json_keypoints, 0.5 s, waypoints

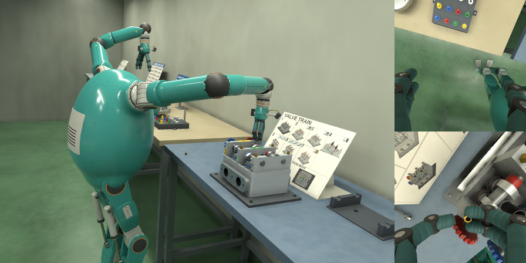R 435 -497 1031, 1 -1 -100, -85 -53 0, 12, tips 0 -15 129, 12 14 130, -12 14 130. L 339 427 1256, 0 0 -100, 0 -100 0, 126, tips 0 75 145, 12 -74 147, -12 -74 147. Base. Camera -638 -1468 1400, 58 77 -24, 81 -59 7
{"right": {"points": [434.2, -495.6, 1151.1, 448.9, -488.5, 1031.1, 421.5, -505.5, 1031.1], "thumb": [0.0, -15.4, 129.4], "index": [11.5, 13.8, 129.9], "middle": [-11.5, 14.2, 130.3]}, "left": {"points": [339.0, 426.8, 1375.8, 339.2, 353.8, 1255.8, 339.1, 499.9, 1255.8], "thumb": [0.0, 75.1, 145.5], "index": [11.5, -74.0, 146.5], "middle": [-11.5, -74.0, 146.5]}, "base": [0.0, 0.0, 0.000]}

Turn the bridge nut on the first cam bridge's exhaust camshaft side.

{"right": {"points": [418.2, -510.3, 1152.4, 433.1, -502.1, 1032.3, 403.6, -520.3, 1032.4], "thumb": [0.0, -16.3, 129.4], "index": [11.5, 16.3, 131.3], "middle": [-11.5, 13.7, 130.2]}, "left": {"points": [337.3, 429.3, 1375.6, 337.4, 356.2, 1255.6, 337.2, 502.3, 1255.5]}, "base": [-0.2, 0.1, 0.000]}
